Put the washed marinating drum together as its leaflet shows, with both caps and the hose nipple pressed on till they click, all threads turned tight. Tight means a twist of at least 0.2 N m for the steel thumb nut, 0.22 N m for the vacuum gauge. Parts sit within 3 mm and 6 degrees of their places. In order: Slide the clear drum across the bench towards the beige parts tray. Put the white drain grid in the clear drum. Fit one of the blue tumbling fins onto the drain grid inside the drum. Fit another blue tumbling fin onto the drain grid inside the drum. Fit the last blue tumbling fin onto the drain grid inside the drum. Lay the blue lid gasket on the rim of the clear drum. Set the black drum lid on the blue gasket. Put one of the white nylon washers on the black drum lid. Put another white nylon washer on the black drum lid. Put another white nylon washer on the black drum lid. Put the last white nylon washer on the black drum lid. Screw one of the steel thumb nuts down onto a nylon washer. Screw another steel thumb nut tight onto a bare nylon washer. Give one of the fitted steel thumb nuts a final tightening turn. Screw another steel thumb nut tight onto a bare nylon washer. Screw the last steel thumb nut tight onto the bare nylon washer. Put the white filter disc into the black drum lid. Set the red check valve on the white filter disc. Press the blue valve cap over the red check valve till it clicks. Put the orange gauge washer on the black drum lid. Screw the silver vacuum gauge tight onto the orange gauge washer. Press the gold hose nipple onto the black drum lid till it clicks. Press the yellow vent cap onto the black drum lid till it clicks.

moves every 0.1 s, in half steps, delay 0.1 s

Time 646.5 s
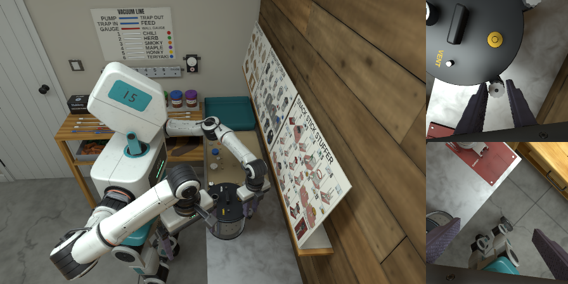C541 R483680345500600500419500441128e421647321 L537740410500600500580500560033e498677474

L500498500500436500500
hold
hold
L500500500500500500500
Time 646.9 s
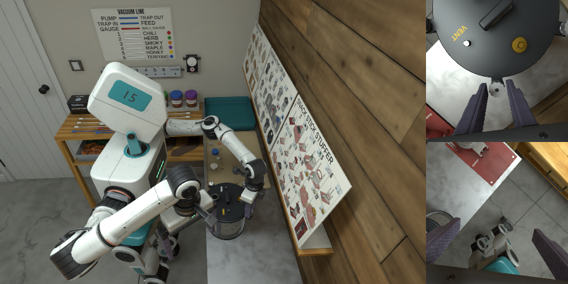C541 R483680345500600500419500441128e421647321 L537740410500600500551500586029e498676475

hold
hold
L500500500500500500494
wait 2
L500500500500548500500
L500502500500594500500
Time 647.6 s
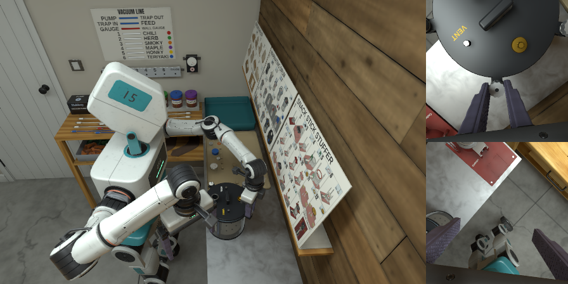C541 R483680345500600500419500441128e421647321 L537740410500600500555500584025e498676475

L500502500500608500500
L500502500500610500500
L500502500500612500500
L501502502500612500500
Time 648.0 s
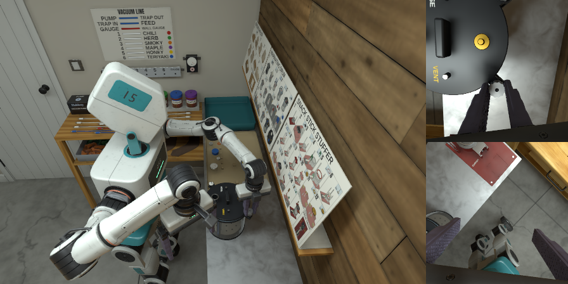C541 R483680345500600500419500441128e421647321 L537740410500600500599500516025e499677475

L501502502500610500500
L501502502500610500500
L501502502500610500500
L501502502500610500500
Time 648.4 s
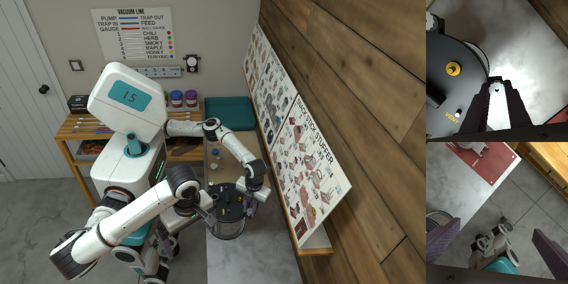C541 R483680345500600500419500441128e421648321 L537740410500600500577500436025e499679475

L503502500500612500500
L503502500500612500500
L503502500500610500500
L503502500500610500500
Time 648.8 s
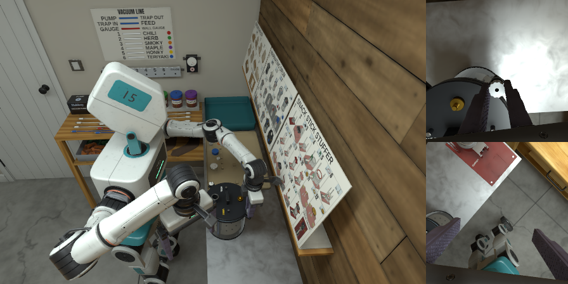C541 R483680345500600500419500441128e421648321 L537740410499600500503500400025e500680475

L502502499499610498500
L502502499499604498510
L502502499500564500507
L502502499500522500500
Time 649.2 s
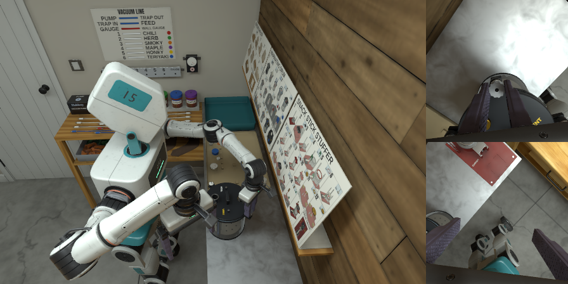C541 R483680345500600500419500441128e421648321 L537740411500600500432500427025e500681475

hold
L500500500500492500500
L500498500500452500500e497490502
L500498500500410500500
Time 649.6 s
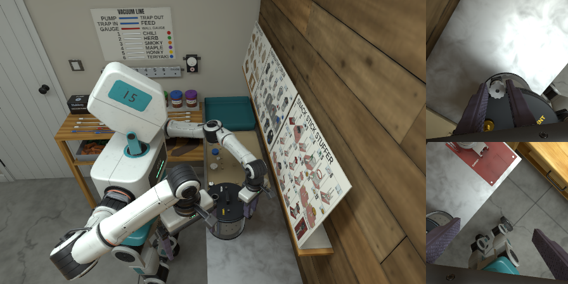C541 R483680345500600500419500441128e421648321 L537740410500600500434500424032e500682475

L500500500500392500500
L500500500500390500500
L500500500500390500500
L499500498500390500500
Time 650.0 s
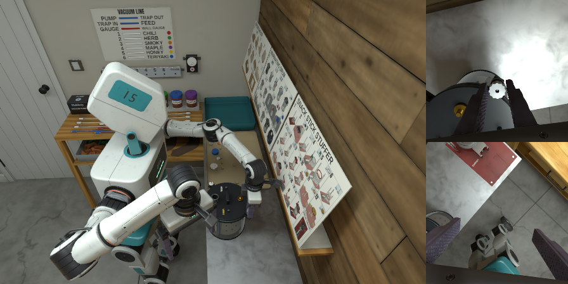C541 R483680345500600500419500441128e421648321 L537740411500600500510500400032e499680475

L499500498500388500500
L500500500500388500500
L500500500500390500500
L500500500500390500500
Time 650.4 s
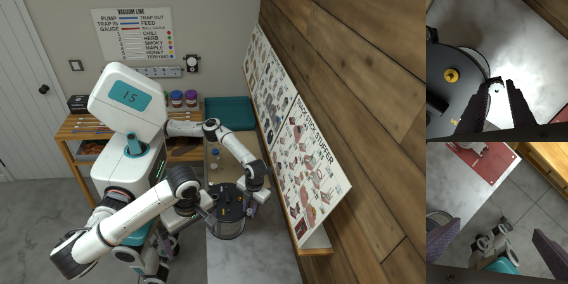C541 R483680345500600500419500441128e421648321 L537740410500600500581500442032e499679475

L500500500499390498500
L500498500499390498500
L500498500500388500500
L500500500500388500500
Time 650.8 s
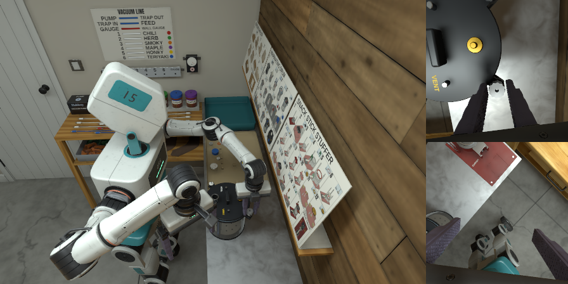C541 R483680345500600500419500441128e421648321 L537740410500600500598500522032e499678475

L500502500500390500500e496488501
L500500500500398500488
L500498500500436500500
L500500500
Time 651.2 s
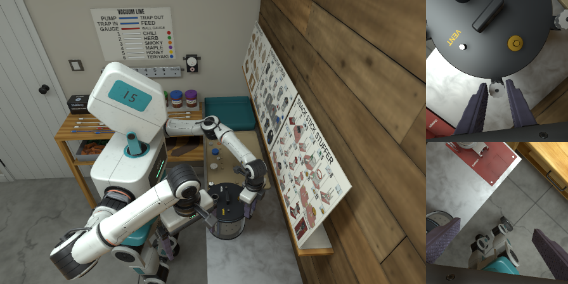C541 R483680345500600500419500441128e421648321 L537740410500600500554500584032e498676474

hold
L500500500500500500500
hold
L500500500500508500494
L500500500500548500500
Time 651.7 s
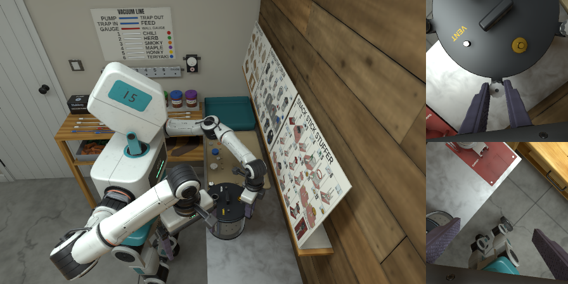C541 R483680345500600500419500441128e421648321 L537740410500600500551500586025e498676474

L500500500500590500500
L500500500500606500500
L500500500500610500500
L500500500500610500500
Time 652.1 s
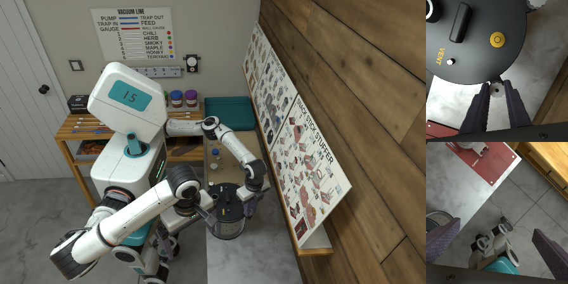C541 R483680345500600500419500441128e421648321 L537740410500600500589500546025e499677475

L500502500500610500500
L500502500500612500500
L500502500500612500500
L500502500500610500500
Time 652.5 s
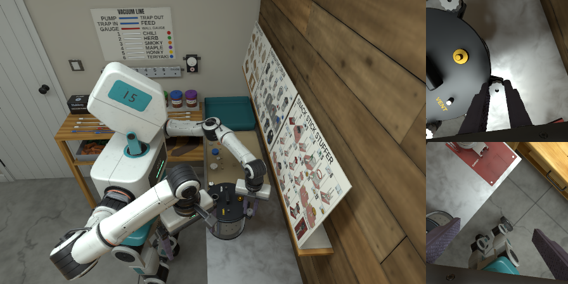C541 R483680345500600500419500441128e421648321 L537740410500600500593500464025e499679475

L500502500500610500500
L500502500500612500500
L500502500500612500500
L500502500500610500500
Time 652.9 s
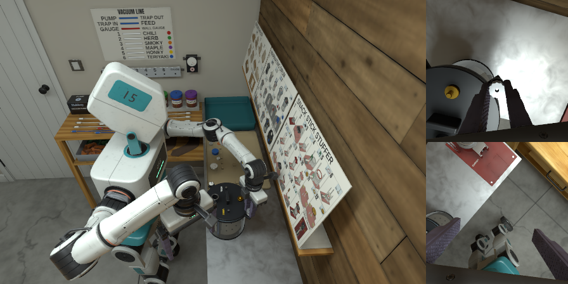C541 R483680345500600500419500441128e421648321 L537740410500600500534500406025e500680475

L500502500500610500500
L500502500500610500500
L500502500500604500510
L500502500500564500508
